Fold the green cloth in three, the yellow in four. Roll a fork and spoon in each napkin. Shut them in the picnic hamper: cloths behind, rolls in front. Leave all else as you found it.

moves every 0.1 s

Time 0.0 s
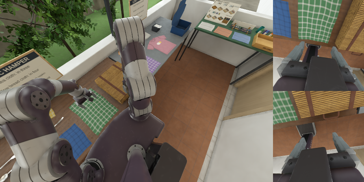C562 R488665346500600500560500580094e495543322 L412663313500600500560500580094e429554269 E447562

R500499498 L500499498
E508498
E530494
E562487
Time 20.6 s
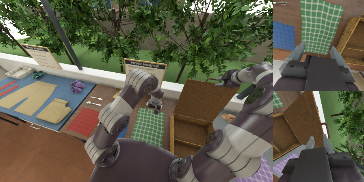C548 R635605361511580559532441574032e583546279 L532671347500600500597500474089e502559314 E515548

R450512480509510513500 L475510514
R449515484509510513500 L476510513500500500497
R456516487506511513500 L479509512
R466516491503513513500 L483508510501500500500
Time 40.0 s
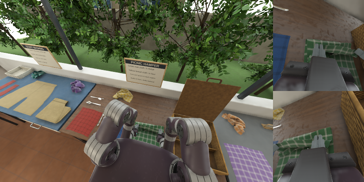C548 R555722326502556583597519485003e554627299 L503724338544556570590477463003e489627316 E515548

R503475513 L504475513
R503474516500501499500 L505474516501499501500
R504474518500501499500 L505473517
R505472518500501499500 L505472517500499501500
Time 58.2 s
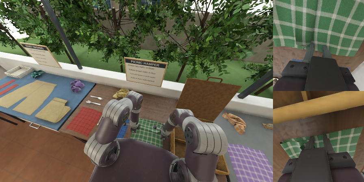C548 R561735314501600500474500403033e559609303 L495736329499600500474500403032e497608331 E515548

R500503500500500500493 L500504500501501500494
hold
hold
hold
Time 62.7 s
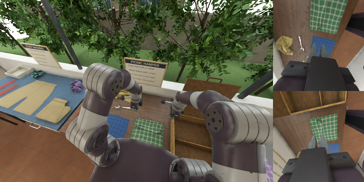C548 R562652324501600500474500403017e556550272 L499653340500600500474500404017e477544299 E515548

L500498499
R499499499
hold
R500501498e501495505 L499501499e503496506
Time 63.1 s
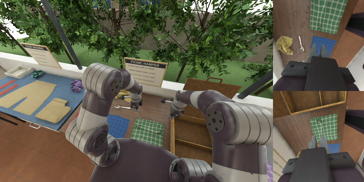C548 R562652324501600500474500403017e556550272 L499653340500600500474500404017e477544299 E515548

R500510497e502497511 L499510497
R499522496500500501506e502502516 L499522496500500500506
R499538495e503511523 L499537494
R499548493500500500504e503517530 L498547492500500500504
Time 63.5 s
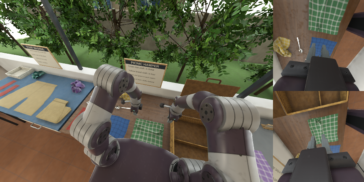C548 R562666323500600500474499403027e557554279 L499667339500600500474500403026e481549305 E515548

R498554491 L497554491
R498555491501500499504 L497555491501500500504
R498554491 L497554490
R498553490 L498553490501500499500
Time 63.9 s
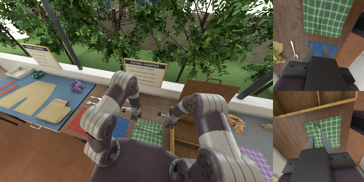C548 R561689319500600499474499403031e558566291 L497690335499600500474500403030e488563317 E515548

R498551489 L498551490
R498550490501500500505 L498549491500500499506
R497549490 L497548491
R497549490 L497548492
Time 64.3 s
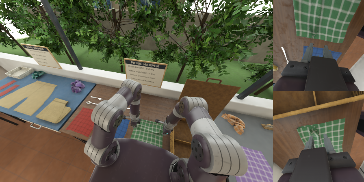C548 R560710315500600500474500403036e559583301 L496711331500600499474499404036e494582326 E515548

R498549490 L497549491
R498549489 L497548491
R498544490 L498543492
R498537492501500500500 L498536493
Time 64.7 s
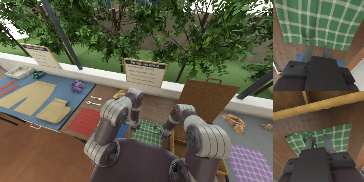C548 R559730312500600500474500403036e558602304 L495731328500600499474500403036e497601330 E515548

R499525496e501525513 L499525496
R500515500 L500516499
R502509505 L501509501
R502506508e502507508 L500506501
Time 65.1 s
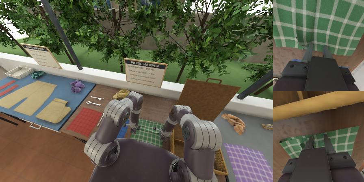C548 R560736313500600500474500403036e559610308 L495738328500600500474500403036e497610330 E515548

R502504506e501505509 L501504502
R501503503 L500504501
R500503501 L500503500
hold
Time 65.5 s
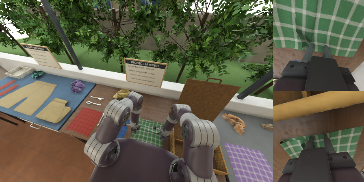C548 R560737315500600501474501403036e560610311 L496738329500600500474500403036e497610331 E515548

hold
hold
R500503500499500500495 L500503500500500500494
hold
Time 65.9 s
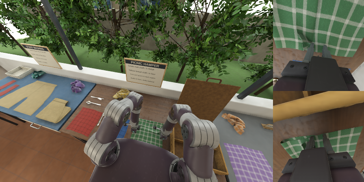C548 R560737315500600501474501403031e560610311 L496738329500600500474500403031e497611332 E515548

hold
hold
R500503499499500500495 L499503499500500500495
hold
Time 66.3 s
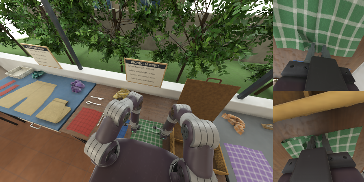C548 R560737315500600501474501403026e560610311 L496738329500600500474500403026e497610331 E515548

R499503498499500500496 L499503499500500500495
hold
R499503497499500500495 L499503499500500500495
hold
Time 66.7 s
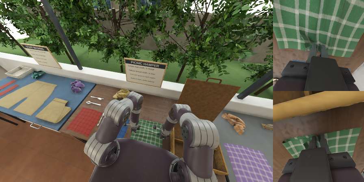C548 R560737315500600501474501403017e559610311 L496738329500600501474501403017e497610331 E515548

R499503497499500500495 L499503498500500500495
hold
R500503496499500500494 L498503498499500501494
R500503497499500500494 L498503498499500501494
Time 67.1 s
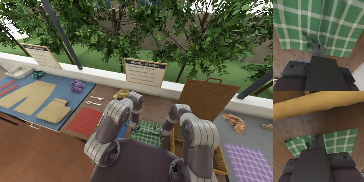C548 R560737315500600502474502403003e559610310 L496738329500600500474500403004e497610331 E515548

R500503496498500500495 L499503498500500500495
L498503498500500500500
hold
hold
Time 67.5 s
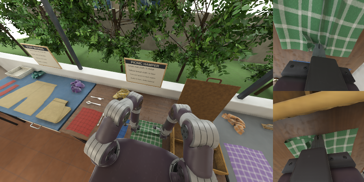C548 R560737315500600501475501403002e559610311 L496738329501600501474501403002e497610331 E515548

hold
hold
hold
R500503497
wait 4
R500499498 L499499498
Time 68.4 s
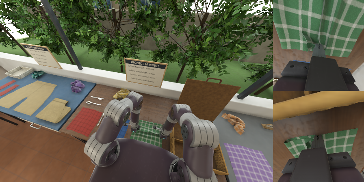C548 R560736315500600500475500403002e559610311 L496738329501600501474501403002e497610331 E515548

R500494499 L499494499
R500487500 L499486500
R500478501 L500479501
R500471501 L500472502
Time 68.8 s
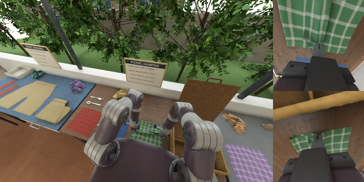C548 R560730315500600500474500403002e559605309 L496731329501600500474500403002e497605330 E515548

R501467502 L501467504
R501464504 L501464505
R501463505 L501463506
R501462505 L501462507
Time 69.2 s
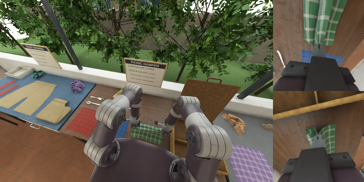C548 R561715317500600500474500403002e559591308 L497716332501600501474501403002e495591328 E515548

R501462505 L501462508
R501462506 L501462508
R502462508500500500500 L502462509
R503462509 L502462510
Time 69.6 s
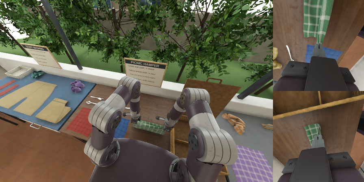C548 R561699320500600501474501403002e560576307 L498700336500600501474501403002e492576324 E515548

R502461509 L502461510
R502461507 L502461509
R501461505 L501462506
R501461504 L500462504
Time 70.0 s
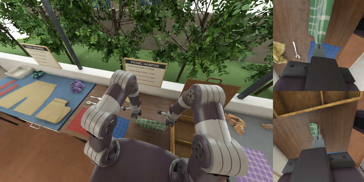C548 R562683323500600501474501403002e559563299 L499685340501600500474501403002e487563318 E515548

R500461502 L500461502
R500461500 L500461500
R499461500 L499462499
R499462499 L499463499
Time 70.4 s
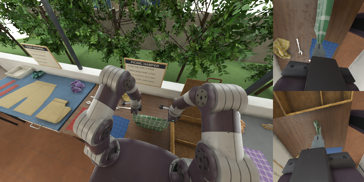C548 R562667324500600501474501403002e558552289 L499668340501600501474501403002e482552309 E515548

R499464500 L499464499
R500469499 L500469500500500501500
R500475499 L500475500
R500482500 L500482499
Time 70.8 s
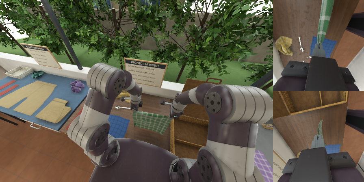C548 R562655324501600500474501403002e557545281 L499656340500600500474500403002e478545302 E515548

R500487500 L499488499
R500493500500500501500 L499494499
hold
hold
